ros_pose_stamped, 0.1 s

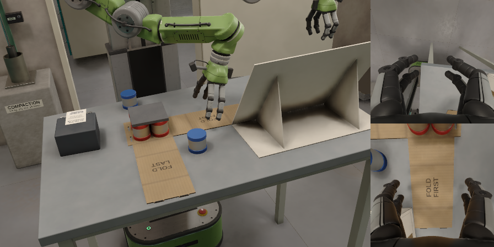R 326 109 55, -3 -31 -95, -100 8 0, 126, tips 18 -74 146, 18 74 146, -18 74 146, -18 -74 147. L 120 677 139, 0 0 -100, 100 7 0, 57, tips 19 36 146, 18 -36 146, -18 -37 146, -18 37 146. Base. Camera 1331 -252 635, -82 23 -52, 31 95 -8
right_pose: {position: {x: 0.3259, y: 0.1093, z: 0.0549}, orientation: {x: 0.672, y: -0.724, z: 0.105, w: 0.116}}
right_gripper: {position: 0.1261}
right_thumb: {thumb_x: 0.0181, thumb_y: -0.0738, thumb_z: 0.1461}
right_index: {index_x: 0.0184, index_y: 0.0744, index_z: 0.1462}
right_middle: {middle_x: -0.0184, middle_y: 0.0738, middle_z: 0.1464}
right_ring: {ring_x: -0.0184, ring_y: -0.0738, ring_z: 0.1466}
left_pose: {position: {x: 0.1197, y: 0.6765, z: 0.1391}, orientation: {x: 0.682, y: 0.731, z: -0.001, w: 0.000}}
left_gripper: {position: 0.0568}
left_thumb: {thumb_x: 0.0187, thumb_y: 0.0363, thumb_z: 0.1461}
left_index: {index_x: 0.0184, index_y: -0.0365, index_z: 0.1464}
left_middle: {middle_x: -0.0184, middle_y: -0.0369, middle_z: 0.1463}
left_ring: {ring_x: -0.0184, ring_y: 0.0368, ring_z: 0.1461}
base: {forward: 0.0000, left: 0.0000, turn_left: 0.000}

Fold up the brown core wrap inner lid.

right_pose: {position: {x: 0.3263, y: 0.1089, z: 0.0497}, orientation: {x: 0.671, y: -0.724, z: 0.105, w: 0.115}}
right_thumb: {thumb_x: 0.0181, thumb_y: -0.0737, thumb_z: 0.1462}
right_index: {index_x: 0.0184, index_y: 0.0734, index_z: 0.1462}
right_middle: {middle_x: -0.0184, middle_y: 0.0737, middle_z: 0.1464}
right_ring: {ring_x: -0.0184, ring_y: -0.0737, ring_z: 0.1467}
left_pose: {position: {x: 0.1198, y: 0.6766, z: 0.1394}, orientation: {x: 0.682, y: 0.732, z: 0.000, w: 0.001}}
left_gripper: {position: 0.0567}
left_thumb: {thumb_x: 0.0187, thumb_y: 0.0367, thumb_z: 0.1461}
left_index: {index_x: 0.0184, index_y: -0.0367, index_z: 0.1464}
left_middle: {middle_x: -0.0184, middle_y: -0.0377, middle_z: 0.1462}
left_ring: {ring_x: -0.0184, ring_y: 0.0378, ring_z: 0.1461}
base: {forward: 0.0001, left: 0.0000, turn_left: 0.000}
